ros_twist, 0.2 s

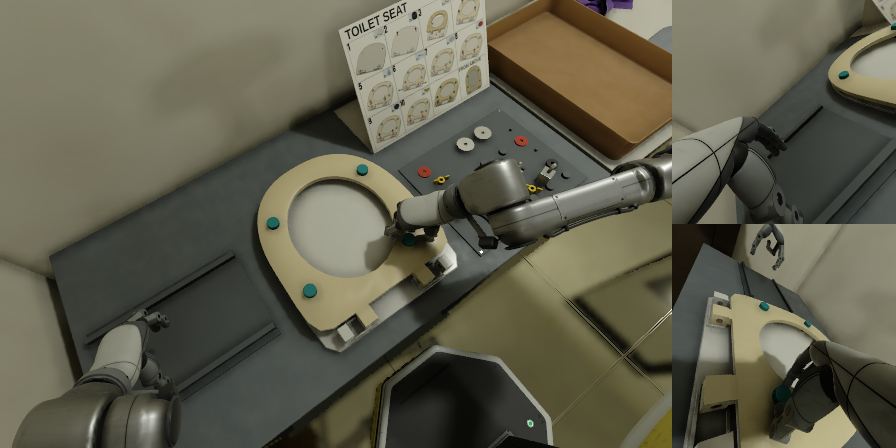R 476 -52 35, 2 3 -100, 65 76 3, 11, tips 17 31 121, 19 70 123, 7 47 74, -11 44 65. L 534 456 103, 0 -1 -100, -98 18 0, 83, tips 10 -1 134, 25 -101 135, 7 -101 136, -11 -43 71. Base. Camera 295 226 711, 40 -22 -89, -56 -83 -4

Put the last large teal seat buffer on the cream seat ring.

right_twist: {linear: {x: 0.000, y: -0.001, z: 0.005}, angular: {x: 0.00, y: 0.00, z: 0.00}}
right_gripper: {position: 0.000}
right_thumb: {thumb_x: -0.004, thumb_y: 0.000, thumb_z: 0.001}
right_index: {index_x: 0.000, index_y: 0.000, index_z: 0.000}
right_middle: {middle_x: 0.000, middle_y: 0.000, middle_z: -0.014}
right_ring: {ring_x: 0.000, ring_y: 0.005, ring_z: -0.005}
left_twist: {linear: {x: 0.000, y: 0.000, z: 0.000}, angular: {x: 0.00, y: 0.00, z: 0.00}}
left_gripper: {position: 0.084}
left_thumb: {thumb_x: 0.000, thumb_y: 0.000, thumb_z: 0.000}
left_index: {index_x: 0.000, index_y: 0.000, index_z: 0.000}
left_middle: {middle_x: 0.000, middle_y: 0.000, middle_z: 0.000}
left_ring: {ring_x: 0.000, ring_y: 0.000, ring_z: 0.000}
cmd_vel: {linear: {x: 0.000, y: 0.000}, angular: {z: 0.00}}
